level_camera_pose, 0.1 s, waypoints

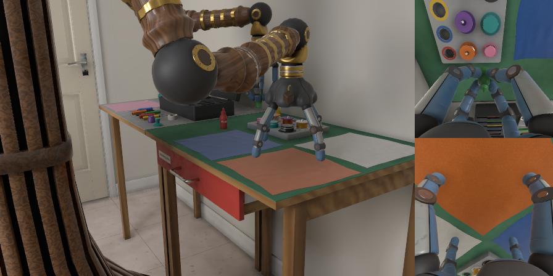R 211 276 936, 0 100 0, -49 0 87, 195, tips 0 -110 179, 109 0 179, 0 109 179, -109 0 179. L 181 201 1320, -1 100 0, -28 -1 -96, 21, tips 0 20 178, 20 0 178, 0 -20 178, -21 0 179. Base. Camera 1134, -1 26 97, 100 3 0
R553569484500600500451500587195t500500500i500500500m500500500r500500500 L545550580499600500472499404021t500500500i500500500m500500500r500500500 B500500500

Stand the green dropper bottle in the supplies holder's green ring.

L562550570499600499473499404006t500492496i486500492m500513493r512499494
